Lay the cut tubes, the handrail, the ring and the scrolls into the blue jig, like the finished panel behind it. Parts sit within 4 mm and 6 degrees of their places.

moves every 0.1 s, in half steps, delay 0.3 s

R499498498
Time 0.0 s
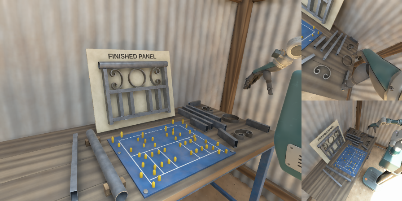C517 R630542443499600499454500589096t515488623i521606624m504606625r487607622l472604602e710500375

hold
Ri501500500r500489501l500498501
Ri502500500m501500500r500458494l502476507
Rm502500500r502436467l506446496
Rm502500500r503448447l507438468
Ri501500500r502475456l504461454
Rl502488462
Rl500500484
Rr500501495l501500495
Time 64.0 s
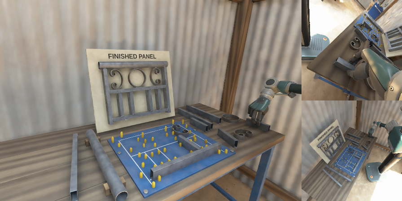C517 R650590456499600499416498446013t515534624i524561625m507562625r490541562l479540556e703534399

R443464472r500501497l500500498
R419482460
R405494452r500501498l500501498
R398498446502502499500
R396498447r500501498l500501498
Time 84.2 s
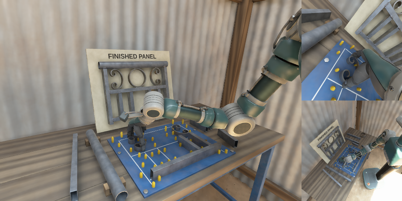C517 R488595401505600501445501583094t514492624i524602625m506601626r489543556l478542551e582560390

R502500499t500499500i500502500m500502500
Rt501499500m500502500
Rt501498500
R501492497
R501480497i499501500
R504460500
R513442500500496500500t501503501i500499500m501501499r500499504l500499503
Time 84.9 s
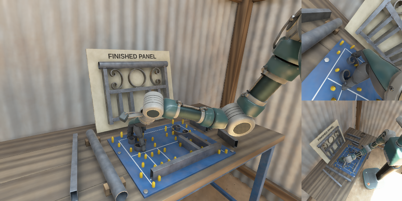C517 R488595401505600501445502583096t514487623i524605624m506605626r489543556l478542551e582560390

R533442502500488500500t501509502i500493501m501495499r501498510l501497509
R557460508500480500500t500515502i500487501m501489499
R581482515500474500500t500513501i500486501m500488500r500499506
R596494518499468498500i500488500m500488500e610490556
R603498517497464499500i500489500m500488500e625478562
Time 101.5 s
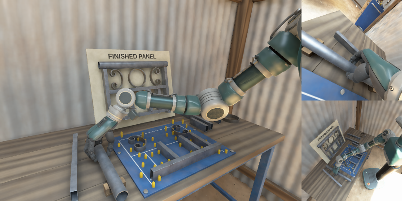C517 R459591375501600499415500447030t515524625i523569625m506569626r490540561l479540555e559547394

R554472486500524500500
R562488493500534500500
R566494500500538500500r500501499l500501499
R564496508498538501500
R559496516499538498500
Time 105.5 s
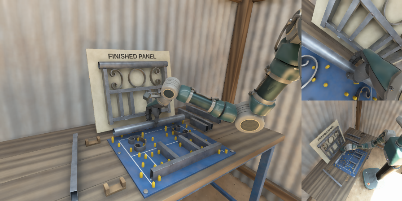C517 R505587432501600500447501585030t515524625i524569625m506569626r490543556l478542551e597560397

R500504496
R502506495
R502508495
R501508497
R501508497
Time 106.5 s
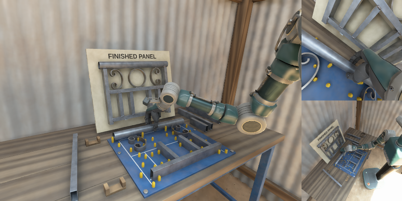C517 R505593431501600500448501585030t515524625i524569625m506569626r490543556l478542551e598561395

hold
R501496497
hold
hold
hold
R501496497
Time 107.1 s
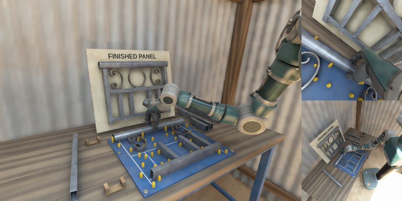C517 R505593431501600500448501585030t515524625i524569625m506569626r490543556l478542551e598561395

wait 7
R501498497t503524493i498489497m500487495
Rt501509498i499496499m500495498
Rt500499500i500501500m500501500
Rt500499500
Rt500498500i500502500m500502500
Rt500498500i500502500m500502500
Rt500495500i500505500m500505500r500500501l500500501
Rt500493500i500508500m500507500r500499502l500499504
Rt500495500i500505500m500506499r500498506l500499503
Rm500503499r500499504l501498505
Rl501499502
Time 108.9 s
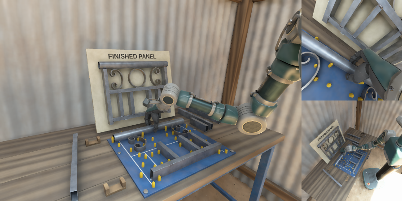C517 R505593431501600500448501585043t514517625i523576625m506575626r490542557l478541552e598561395

Rt501500500r500498503
Rr500498503l500500502
R502490499r500499503l500500503
R502478499t500501500r500500502l500500502
R505458502502496499500l501500502
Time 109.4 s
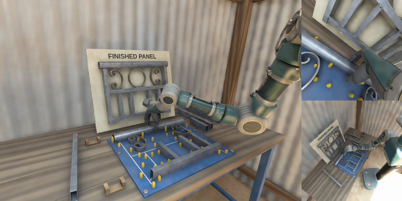C517 R505593431501600500448501585048t515515625i523578625m506578625r490539563l478540556e598561395

R512446505500492500500t500503500i500498500m500498500r500501502
R524454514500484500500t500506500i500495500m500495500r500501501l501499501
R535474522500476500500
R545490528500468500500t500505500i500495500m500495500
R549496530500464500500t500503499i500498500m500498500
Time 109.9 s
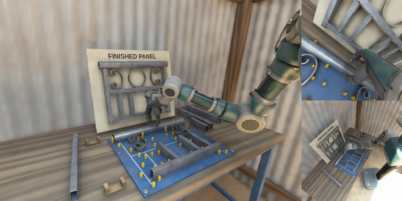C517 R507583433501600500442501582044t515517625i523576625m506576625r490540566l479539559e600560399

R550500532500462500500t501512497i500494499m500495498r500500498l500500499
R550500532500462500500t500503500i500499500m500499500r501500500l500501500
R552500533500464500500t500510498i500495499m500495499r500500498l500501499
R552500533500464500500t499495501i500501500m500501501r500500501l500500501
R552500533500462500500
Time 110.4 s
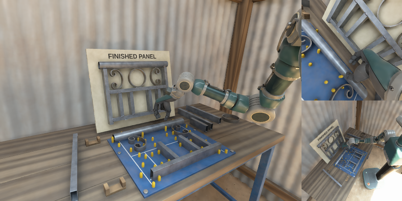C517 R520582442501600500419501559026t516528623i523569625m506570624r490540565l479539559e618553409

R550500534500462500500
R550500532500462500500
R550500532499464498500
R552500533497464499500e535458522
R552500533498462501500e527466515
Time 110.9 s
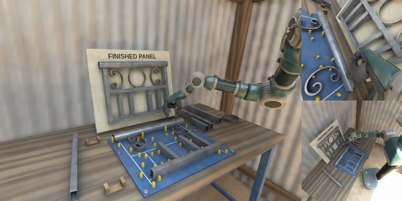C517 R533582451500600501404500528031t515524624i523570625m506571625r490540566l479539560e634540419

R551500531500462500500
R550498532500462500500
R550500534500462500500
R550500534500462500500
R551500531500462500500
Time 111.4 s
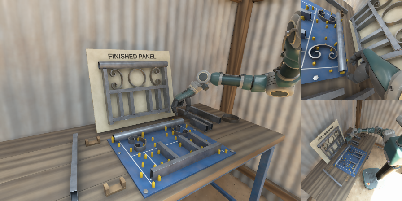C517 R545582460500600500400500498032t515524624i523570625m506571625r490540566l479539560e640531423

R550498534500462500500
R550500534502464499500
R547500531502466499500
R538500525499472498500
R529500516499480498500
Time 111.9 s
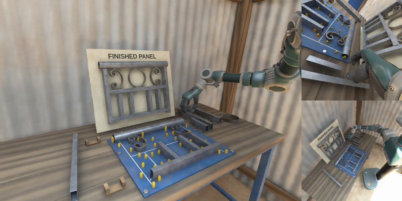C517 R558582470498600500407498464032t515524624i523570625m506571625r490540566l479539560e640527426

R517502507500488500500
R507504501
hold
hold
hold
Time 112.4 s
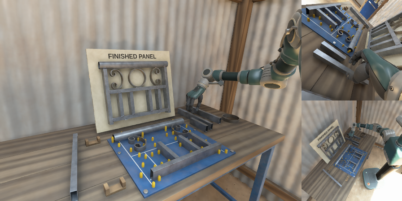C517 R566583475498600499415498447032t515524624i523570625m506571625r490540566l479539560e637524429

R501508497
R500520496501500497500
R500532496
R500534496
R501530497
R501518497
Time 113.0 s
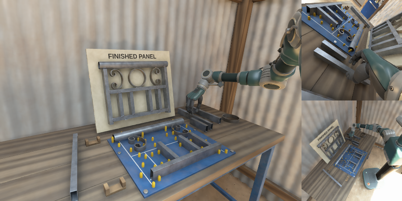C517 R566586475499600500415499447032t515524624i523570625m506571625r490540566l479539560e636526429

R501508497
hold
hold
Rt500503500i500499500m500498500
Rt500505500i500497500m500495500
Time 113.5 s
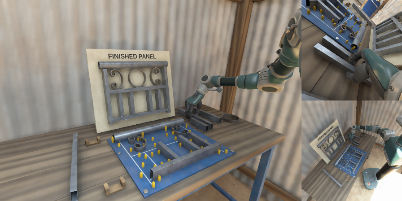C517 R566592475499600500415499447032t515524624i523570625m506571625r490540566l479539560e634528428

hold
Rt500504500i500497500m500495500
Rt500503500i500497500m500495500
Rt500503500i500497500m500495500
Rt500503500i500497500m500495500
Rt500503500i500497500m500495500
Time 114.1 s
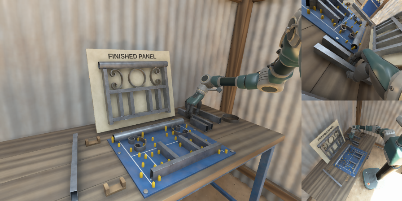C517 R566592475499600500415499447021t515529624i523566625m506564625r490540566l479539560e634528428

Rt500501500i500497500m499500500
Rt500499500i500497500m500501499
Ri500497500
Ri500499501
Rt501508498i500498499m500496499r500500499l500500499
Rt502516495i499494497m499492497r500500497l501500497
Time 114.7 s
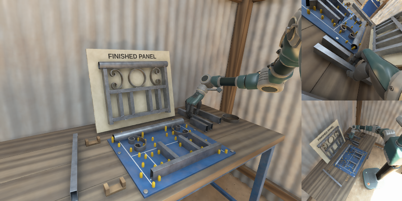C517 R566592475499600500415499447016t515530624i523562625m506562625r490540566l479539560e634528428

R503496496t502522492i499491496m499489496
R503484496t502520493r500500497
R501468497r500500497l501500497
R500444496
R500426491r500500497
R500430475r500500497l500500498
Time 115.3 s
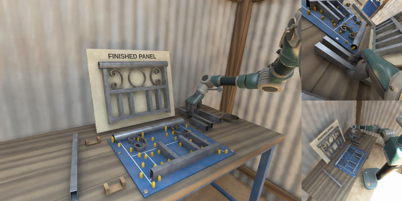C517 R566590475499600500415499447012t515533624i524561625m506561625r490540562l479539556e635527429

R500448454
R499470428
R498486405t501519493r499501498l500501498
R498496392
R497498390
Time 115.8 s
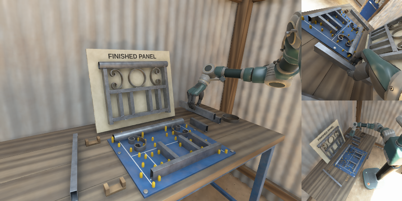C517 R566576468499600500415500447012t515533624i524561625m506560625r491540559l479539553e641522428

R497498390e540512460
R497496390m500490495r500502499l500501499e536510462
R496498397e530510463
R497504411e523512467
R498520435e515512473
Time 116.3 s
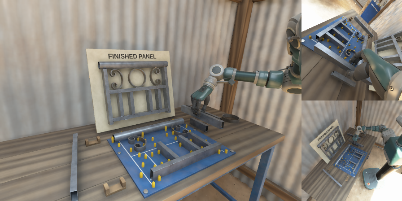C517 R565576437500600500415500447012t515533624i524561625m506561625r490541557l479540551e655527416

R499532460498500501500e507514480
R499530482e502510487
R499522494
R499510498
R499502498
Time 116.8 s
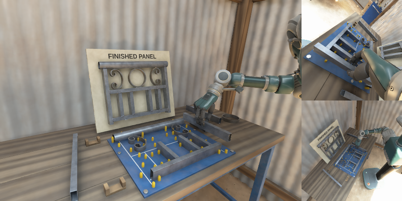C517 R564581423500600500415500447012t515533624i524561625m507561625r490542556l478541551e658529410

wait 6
R499498498
hold
hold
hold
R496500497
R494504497
R494508497503500501500
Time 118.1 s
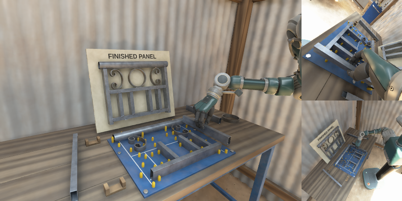C517 R564583423500600499415499447012t515533624i524561625m507561625r490542556l478541551e658530409

R495508498
R494508497501502502500
R495508498501502502500i498493498m499489495r500501500l500501500
R496508497
R499508498
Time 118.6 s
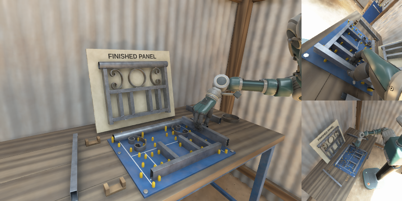C517 R562585423499600500415500447012t515533624i524561625m507561625r490542556l478541551e657532409

R497506495
R492502493
R493502495
R499506498
R502508499
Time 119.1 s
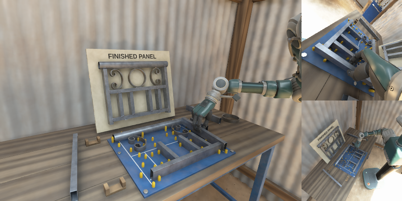C517 R561588422499600501415499448012t515533624i523561625m507560625r490543556l478542551e656533409

R501510497
R501508497
R501506497
hold
hold
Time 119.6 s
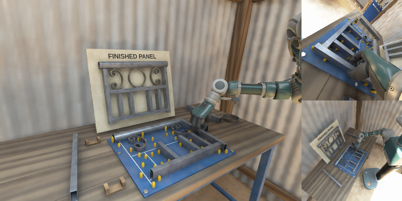C517 R561590422499600501415499448012t515533624i523561625m507560625r490543556l478542551e656534408

R499500498t501512496i500495498m499492496
Rt500503499i500499499m500498499
Rt500499500i500501500m500501500
Rt500499500i500502500m500502500
Rt500499500i500502500m500502500
Rt500498500i500503500m500503500
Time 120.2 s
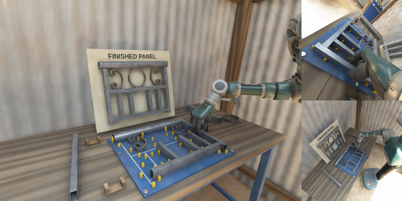C517 R561591422499600501415499448015t515531624i523562625m507562625r490543556l478542551e656534408

Rt500494500i500505500m500506500r500499502l500499501
Rr500498504l501497503
Ri500504500m500504500r500499503l500498503
Ri500502501r500499506l501498506
R501496497r500499505
R499484498r500499505
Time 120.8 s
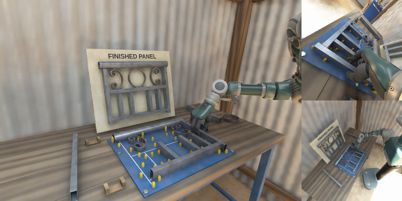C517 R561591422499600501415499448027t515525624i523568625m506568625r490541559l478540553e656534408

R501470502l500500502
R504456516r500500502
R508454535t500498501i500502500m500502501l500500502
R512470564
R517488584499500498500
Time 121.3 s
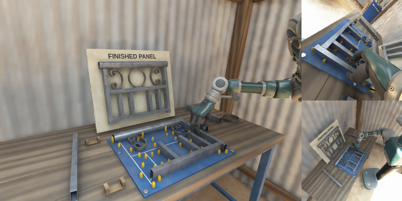C517 R561585424499600501415499448029t515525624i523569626m506569625r490540565l478539559e656532410

R519496597
R519500592
R514502572
R510506547499502498500
R505510522
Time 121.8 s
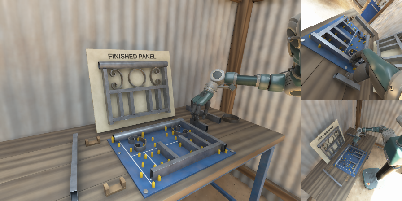C517 R566581445499600500415499448033t515523625i523571626m506571626r490540566l478539560e653528417

R503510505
hold
hold
R501512497
R501524497503500501500
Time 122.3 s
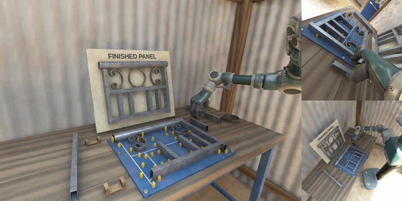C517 R567583452499600499414499448033t515523625i523571626m506571626r490540566l478539560e651527419

R501534497
R501536497
R501530497
R501520497
hold
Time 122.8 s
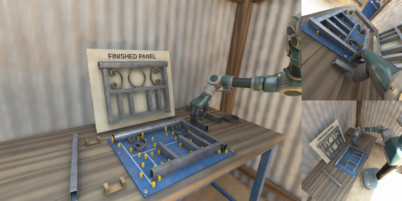C517 R567590452499600500414499448033t515523625i523571626m506571626r490540566l478539560e650530417

hold
hold
Rt500507500i500494500m500494500
hold
Rt500507500i500494500m500494500
Rt500506500i500494500m500494500
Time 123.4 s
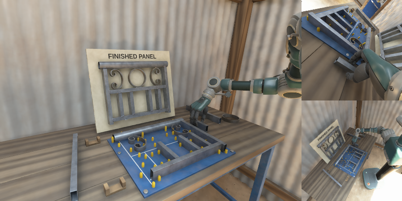C517 R567592452499600500414499449031t515524625i523570626m506570626r490540566l478539560e649531417

Rt500506500i500494500m500494500
Rt500506500i500494500m500494500
Rt500503499i500498499m500498499
Rt501508497i500497498m500496497r500500499l501500499
Rt501514495i499494498m499494497r500500497l501500497
